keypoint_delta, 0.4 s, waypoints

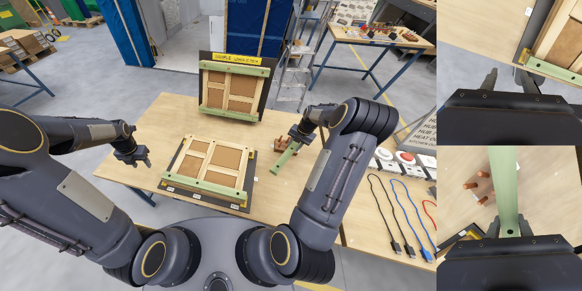R 405 641 482, 1 100 0, 73 0 -68, 37. L -339 581 334, 0 100 1, 100 0 0, 51. Base. Head 0 53. Camera 773, 0 80 61, 100 0 0

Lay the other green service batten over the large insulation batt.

R349488528521500504476500495 L500500500 B500500500
